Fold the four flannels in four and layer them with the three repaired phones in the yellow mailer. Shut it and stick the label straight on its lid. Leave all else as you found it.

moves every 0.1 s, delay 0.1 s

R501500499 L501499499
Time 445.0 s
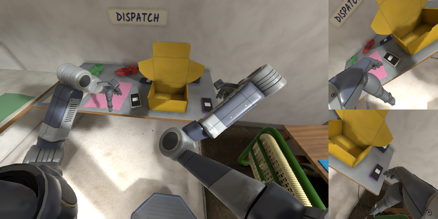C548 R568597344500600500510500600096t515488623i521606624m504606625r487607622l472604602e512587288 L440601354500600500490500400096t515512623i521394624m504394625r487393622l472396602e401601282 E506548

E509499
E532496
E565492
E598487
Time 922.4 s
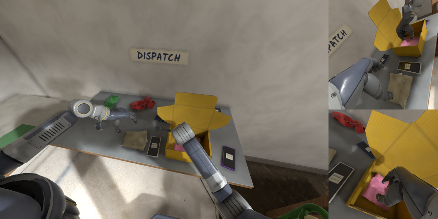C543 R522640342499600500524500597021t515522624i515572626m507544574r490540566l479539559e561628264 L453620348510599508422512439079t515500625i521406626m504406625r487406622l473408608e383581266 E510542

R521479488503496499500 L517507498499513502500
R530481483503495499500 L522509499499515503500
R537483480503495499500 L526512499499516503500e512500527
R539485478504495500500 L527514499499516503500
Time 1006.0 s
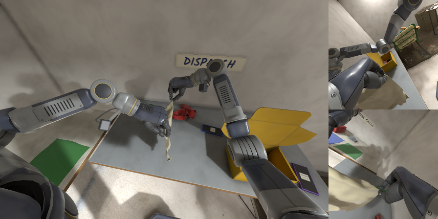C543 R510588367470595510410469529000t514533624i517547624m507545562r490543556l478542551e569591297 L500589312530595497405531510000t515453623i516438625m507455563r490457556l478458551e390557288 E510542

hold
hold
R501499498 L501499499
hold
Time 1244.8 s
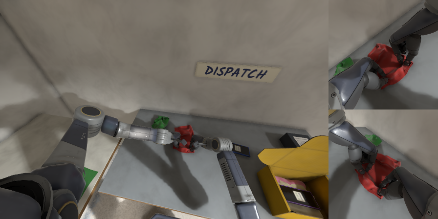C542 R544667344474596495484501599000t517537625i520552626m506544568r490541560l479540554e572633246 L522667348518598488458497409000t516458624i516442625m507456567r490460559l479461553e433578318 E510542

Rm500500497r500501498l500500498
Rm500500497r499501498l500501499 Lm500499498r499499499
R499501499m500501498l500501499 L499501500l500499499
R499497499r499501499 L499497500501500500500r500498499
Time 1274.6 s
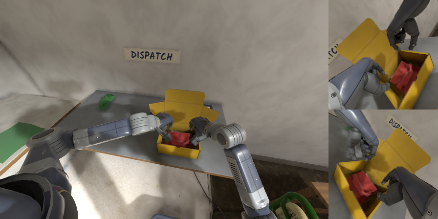C543 R538623340493597522468477592014t514527624i515568625m506543574r490540566l479539560e578629253 L506623345513597519440523423014t515474625i515432626m506457574r490459566l479461559e406588300 E510542

R511498491502501501500 L493500500e499511492
R520497485503501501500 L488500501500500500500
R527497479503501501500 L483500501499499499500
R532496475504501501500 L479499502498498499500
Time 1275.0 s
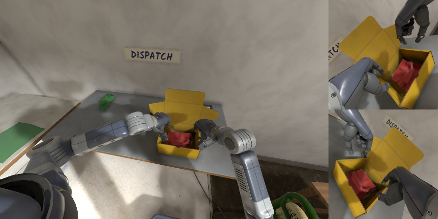C543 R545622336492597525470474592014t514527624i515568625m506543574r490540566l479539560e577631247 L502623346513597519441523423014t515474625i515432626m506457574r490459566l479461559e406595295 E510542

R535496473505501501500 L477500503
R536497472505502502500 L477500503499499500500
R536498472504502502500 L477500503498499499500
R536499472504501501500 L477500503498498499500e486493486
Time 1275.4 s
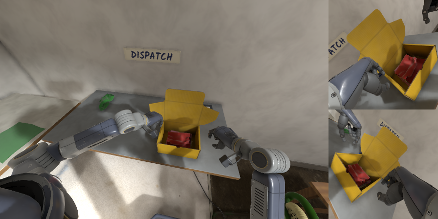C542 R560620325490594532473466590014t514527624i515568625m506543574r490540566l479539560e568635233 L492623348514598516443521421014t515474625i515432626m506457574r490459566l479461559e399594289 E510542

R535500472504501501500 L477501504498498500500
R535500472504502501500 L477501503498499500500
R535500472503503501500 L477500503499499499500
R535500471503503501500 L477500503499498500500
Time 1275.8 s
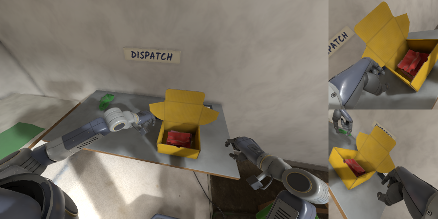C542 R578620312490591539477459588014t514527624i515568625m506543574r490540566l479539560e556636227 L480624350514598514445520419014t515474625i515432626m506457574r490459566l479461559e392591280 E510542

R535500471503502500500 L477500503498498500500
R534501472503502500500 L477500503
R532501473503502501500 L479500503498499499500e491493488
R527500477502502501500 L483500502
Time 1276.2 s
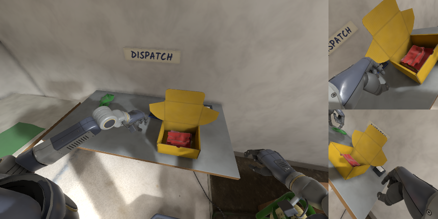C542 R591621301490589544480455587014t514527624i515568625m506543574r490540566l479539560e555636227 L471624351515598512447518417014t515474625i515432626m506457574r490459566l479461559e389590275 E510542

R520500483501501500500 L487500501499499500500
R512500490 L492500500
R505500495500500500500
hold
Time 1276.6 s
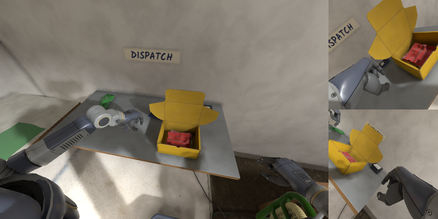C542 R598620295490588546481453586014t514527624i515568625m506543574r490540566l479539560e558636228 L466624352515598511448517417014t515474625i515432626m506457574r490459566l479461559e387588272 E510542

hold
L500499499
Lt500501500i500498500m500500501
Lt500510502i500488502m500501512r500502506l500501502
Lt500524501i501477501m498487534r499497529l502504514
Lt500533499i504470499m497457548r496470552l498488540
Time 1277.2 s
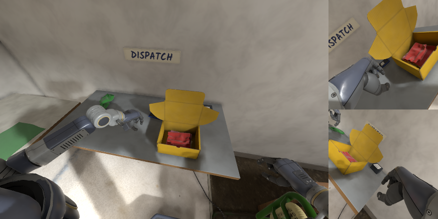C542 R598621295490588546481453586014t514527624i515568625m506543574r490540566l479539560e558636228 L466624352515598511448517417018t515476625i515429626m506457577r490460567l479461560e387588272 E510542

Lt500529497i504475497m497445538r495444548l493454546
Li505484497m500454518r495438527l491433527
Lm501472502r501464506l494449506
Lm501487499r502484498l500477495
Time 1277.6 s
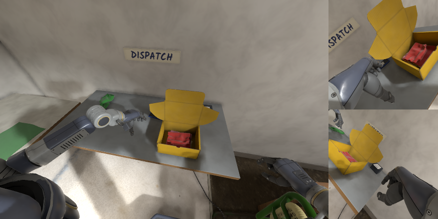C542 R598621295490588546481453586014t514527624i515568625m506543574r490540566l479539560e558636228 L466624352515598511448517417096t515511623i520396625m504403626r485404623l472411608e387588272 E510542

Lr502493498l501493497
Lr501494499l500495497 B502504500
B507513500
B515525500
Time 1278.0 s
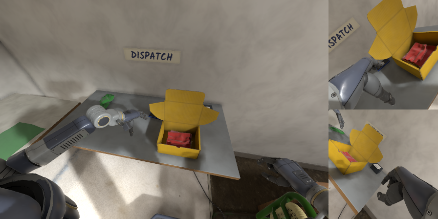C542 R598621295490588546481453586014t514527624i515568625m506543574r490540566l479539560e556636230 L466624352515598511448517417096t515512623i521395624m504394625r487394621l472397603e385588274 E510542

R496499502500500500500 B521535500
B526544500
B529550499
B530552499
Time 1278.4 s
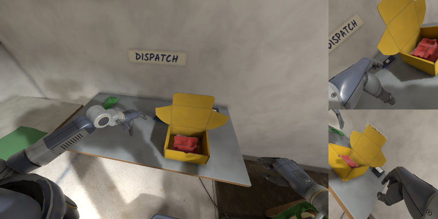C542 R598621295490588546481453586014t514527624i515568625m506543574r490540566l479539560e555636231 L466624352515598511448517416096t515512623i521395624m504394625r488393622l472396602e384588275 E510542

B529549500
B526544500
B522537499
B516528499
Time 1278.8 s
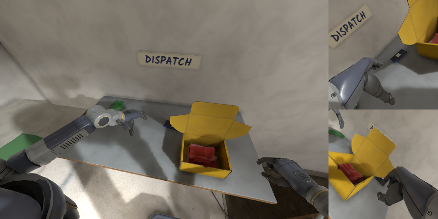C543 R599620295490588546481453586014t514527624i515568625m506543574r490540566l479539560e559636227 L467624352515598511448517416096t515512623i521395624m504394625r488393622l472396602e388588271 E510542

B509516500
hold
hold
hold
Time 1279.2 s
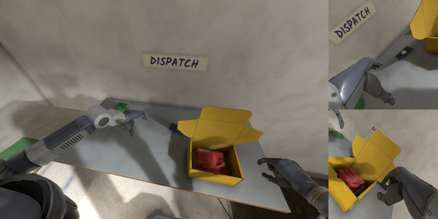C543 R599620294490588546481453586014t514527624i515568625m506543574r490540566l479539560e560636227 L467624351515598510448517416096t515512623i521395624m504394625r488393622l472396602e389588271 E510542

hold
R497499502
hold
hold
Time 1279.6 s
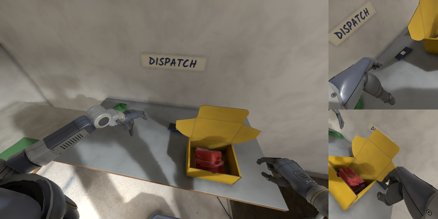C542 R598621295490588546482453586014t514527624i515568625m506543574r490540566l479539560e558636228 L466624352515598511448517417096t515512623i521395624m504394625r488393622l472396602e387588272 E510542

hold
hold
hold
L501501503t500494501i500506501m500506500r500507500l501505503
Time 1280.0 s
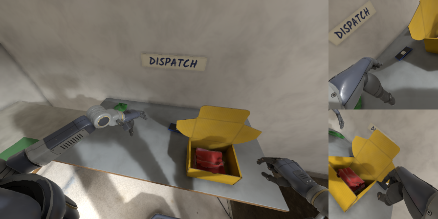C542 R598620295490588546481453586014t514527624i515568625m506543574r490540566l479539560e558636228 L466624352515598511448517417096t515512623i521395624m504394625r488393622l472396602e387588272 E510542

L502503508499499500500t500490501i500510501r500511500l501508504
L504506513t500492501i500507501m500506501r500506500
L505507517499499501500t500495500i500504500m500506500r500505500l500501501
L507509520498498501500t500495501m500503500l500501501
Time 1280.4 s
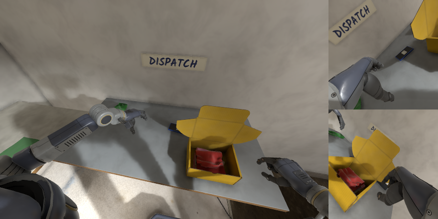C542 R598620295490588546481453586014t514527624i515568625m506543574r490540566l479539560e558636228 L467626355515598510448516416087t515503624i521404626m504400625r488402622l473403606e389589276 E510542

L509510522498497501500t500499500m500503500
L511511523498497501500l500502501e514497525
L512512523498498501500e516497525
L513513522498498501500m500501500
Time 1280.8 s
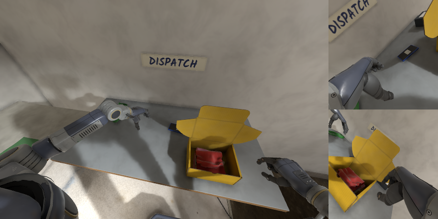C542 R598620295490588546481453586014t514527624i515568625m506543574r490540566l479539560e558636228 L471630365513599507451512414081t515501625i521405626m504404625r488404622l472403606e394589285 E510542

L513513521498497501500
L513513520498497501500
L514513519498497501500
L516513519498498501500
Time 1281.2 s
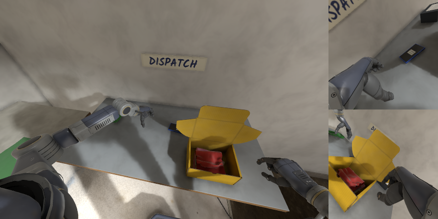C542 R598621295490588546481453586014t514527624i515568625m506543574r490540566l479539560e558636228 L477638376511599502455507411082t515502624i521405626m504405625r488404622l472403606e405590297 E510542

L518514519499498500500
L520515519499498500500e525500519
L522515518499498500500e527499519
L524514515499498500500
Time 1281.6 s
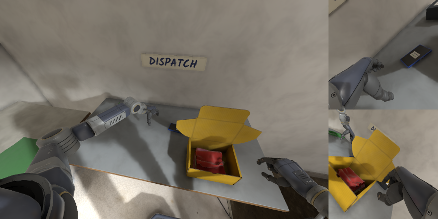C542 R598621295490588546481453586014t514527624i515568625m506543574r490540566l479539560e558636228 L484644384511599500457504410082t515502624i521405626m504405625r488404622l472403606e413590303 E510542

L524514511499497500500
L524512507499497501500
L524511503499498501500
L525511499
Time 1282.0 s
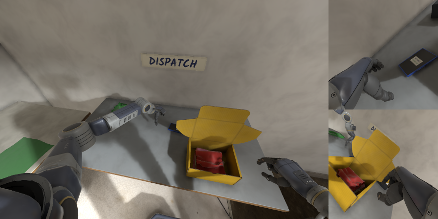C543 R598621295490588546481453586014t514527624i515568625m506543574r490540566l479539560e558636228 L494650389510599498460502408082t515502624i521405626m504405625r488404622l472403606e424591310 E510542

L526510496
L527508494e519500506
L528507494
L527507494
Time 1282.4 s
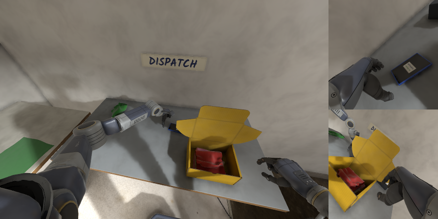C543 R598620295490588546481453586014t514527624i515568625m506543574r490540566l479539560e558636228 L506655388510599497461501408082t515502624i521405626m504405625r488404622l472403606e433592313 E510542

L525509494
L521509495
L516508495
L512507496
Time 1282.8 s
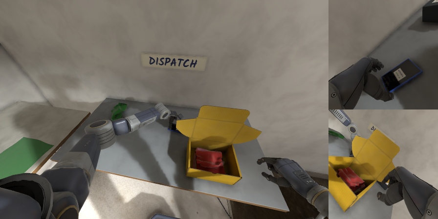C543 R598620295490588546481453586014t514527624i515568625m506543574r490540566l479539560e558636228 L518659386510599497461501408082t515502624i521405626m504405625r488404622l472403606e443593314 E510542

L508506496
L503503497
hold
hold
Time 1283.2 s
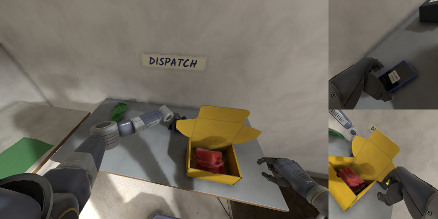C543 R598620295490588546481453586014t514527624i515568625m506543574r490540566l479539560e558636228 L521661385510599497461501408082t515502624i521405626m504405625r488404622l472403606e445594314 E510542

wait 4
L499502499
L500506499500499500500
L501508499
L501509499
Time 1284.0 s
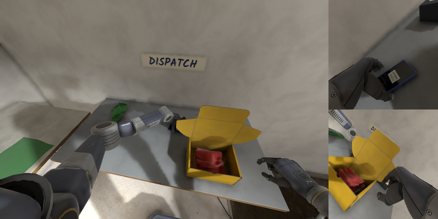C543 R598620295490588546481453586014t514527624i515568625m506543574r490540566l479539560e558636228 L521663385510599497461501408082t515502624i521405626m504405625r488404622l472403606e446594314 E510542

L500509499500499500500e505500500
L500507498
L500503499
hold
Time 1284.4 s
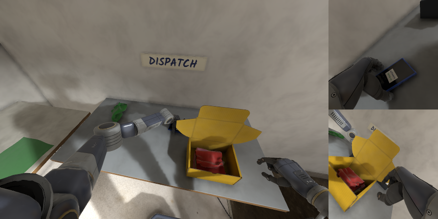C543 R598620295490588546481453586014t514527624i515568625m506543574r490540566l479539560e558636228 L521667385510599497463501407082t515502624i521405626m504405625r488404622l472403606e448595313 E510542

hold
hold
Lt500495500i500504500m500505500r500505500l500504502
hold
Lt500495500i500504500m500505500r500505500
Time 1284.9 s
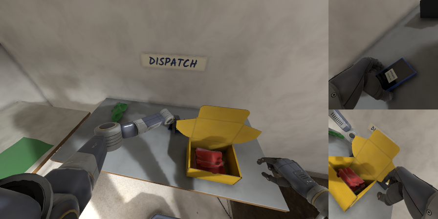C543 R598620295490588546481453586014t514527624i515568625m506543574r490540566l479539560e558636228 L522667385510599497462501407077t515499624i521407626m504407625r488407622l472405607e448595314 E510542

Lt500495500i500504500m500505500r500505500l500504501
Lt500495500i500504500m500505500r500505500
Lt500495500i500504500m500505500r500505500l500507501
Lt500501500i500504500m500505500r500505500l500507501
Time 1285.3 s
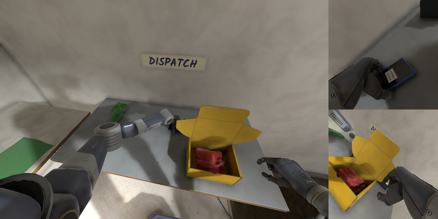C543 R598620295490588546481453586014t514527624i515568625m506543574r490540566l479539560e558636228 L522667385510599497462501407066t515494624i521412626m504413625r488413622l472411609e448595314 E510542

Li500504500m499500500r500505500l500506500
Lt500495500i500501500m500501500l500501500
Lt500482499i500504500m500502500r500502500
Lt501472497i500509500m500506499r500502500
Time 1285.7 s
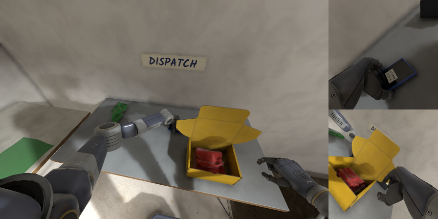C543 R598620295490588546481453586014t514527624i515568625m506543574r490540566l479539560e558636228 L522667385510599497462501407065t516494624i521414625m504414625r488416622l472416609e448595313 E510542

Lt501471497i500512500m500507499r500503500
Lt501472496i500515499m500509499l500502500
Lt500473496m500510499
hold
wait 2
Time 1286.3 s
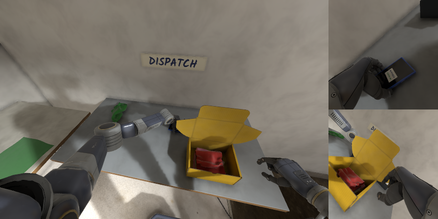C543 R598620295490588546481453586014t514527624i515568625m506543574r490540566l479539560e558636228 L522667385510599497462501407062t516491624i521414625m504415625r488415622l472418609e448595314 E510542

hold
L499494499
L498488499
L497485500
L496484500
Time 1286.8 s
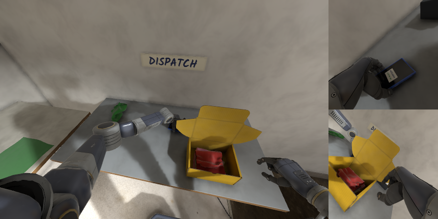C543 R598620295490588546481453586014t514527624i515568625m506543574r490540566l479539560e558636228 L521663385510600497462501407062t516491624i521414626m503414626r488415622l472418609e446594314 E510542

L493485501
L491487501
L489489501
L489491502t499473496
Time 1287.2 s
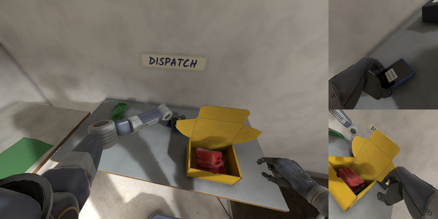C543 R598620295490588546481453586014t514527624i515568625m506543574r490540566l479539560e558636228 L517658386510600497462501407062t516491624i521414626m503414626r488415622l472418609e442592314 E510542

L493495501
hold
hold
hold
hold
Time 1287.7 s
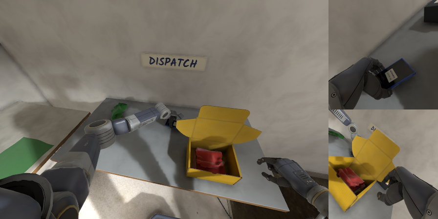C543 R598620295490588546481453586014t514527624i515568625m506543574r490540566l479539560e558636228 L516657387510599497462501407062t515491624i521414625m503414626r488415622l472418609e441592314 E510542

L494497500
L489495501
L484494501
L481493502e487496499
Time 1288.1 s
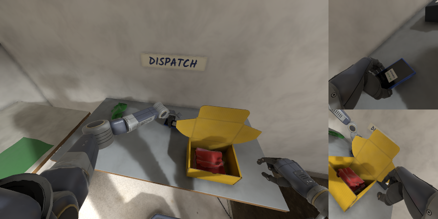C543 R598620295490588546481453586014t514527624i515568625m506543574r490540566l479539560e558636228 L513656387510600497462501407062t515491624i521414625m503414626r488415622l472418609e439592314 E510542

L478492502e484495498
L475490503e483496497
L474489502e482497496
L474488502e482497496
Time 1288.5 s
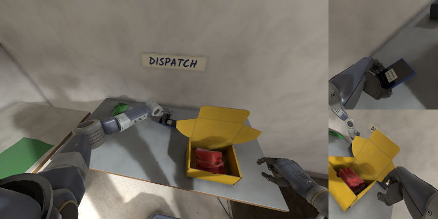C543 R598621295490588546481453586014t514527624i515568625m506543574r490540566l479539560e558636228 L502653389510600497462501407062t515491624i521414625m503414626r488415622l472418609e430591312 E510542

L476487500e482496495
L477485497
L477483489
L477482480t498473496m501510498
